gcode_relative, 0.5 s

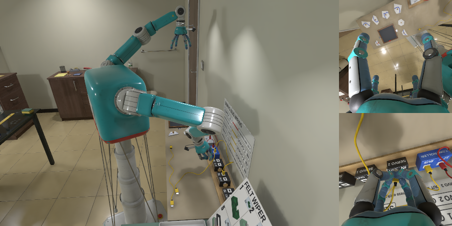R 418 -289 99, 41 -11 -90, 90 18 39, 9, tips 0 -5 119, 4 0 118, 0 17 124, -16 0 124. L 530 217 652, 0 0 -100, 0 -100 0, 126, tips 0 73 123, 73 0 123, 0 -73 123, -73 0 123. Base. Camera -162 -1034 868, 38 81 -45, 90 -44 -4

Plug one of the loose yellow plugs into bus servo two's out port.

T1 G91 G1 X42.8 Y-28.1 Z-7.3 A-10.6 B-2.1 C8.7 S0.0
